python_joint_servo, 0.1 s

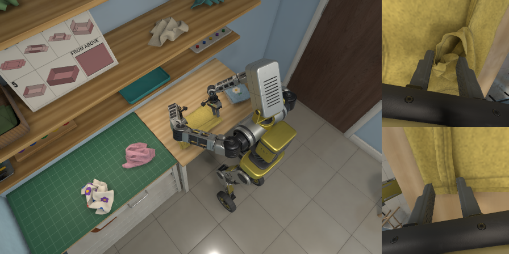R joints 79 13 -111 69 -68 75 -39, 409 -41 799, -40 9 -91, 92 0 -40, 33. L joints 81 29 -112 60 -67 81 -63, 462 215 802, -40 -9 -91, -92 0 40, 33. Torso joints 420. Base. Camera -242 702 2303, 40 -31 -86, -64 -77 -3
right.servo_j([1.386, 0.222, -1.934, 1.201, -1.193, 1.302, -0.679])
right.gripper.move(0.033)
left.servo_j([1.406, 0.505, -1.959, 1.047, -1.167, 1.414, -1.099])
left.gripper.move(0.033)
torso.move(0.420)
base.move(0.000, 0.000, 0.000)

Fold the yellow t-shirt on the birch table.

right.servo_j([1.412, 0.224, -1.934, 1.205, -1.222, 1.274, -0.674])
right.gripper.move(0.039)
left.servo_j([1.426, 0.508, -1.948, 1.051, -1.196, 1.385, -1.094])
left.gripper.move(0.038)
torso.move(0.421)
